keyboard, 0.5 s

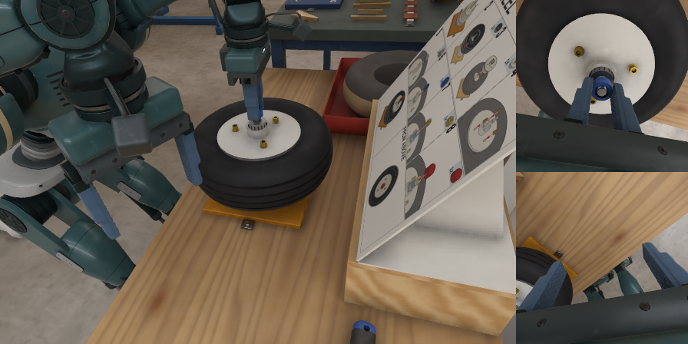R -145 273 287, 1 100 0, -74 1 -68, 97. L -38 336 566, 0 100 0, -22 0 -98, 24. Base. Camera 529, -7 65 76, 100 10 0

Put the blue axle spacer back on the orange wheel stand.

L> f12 x23
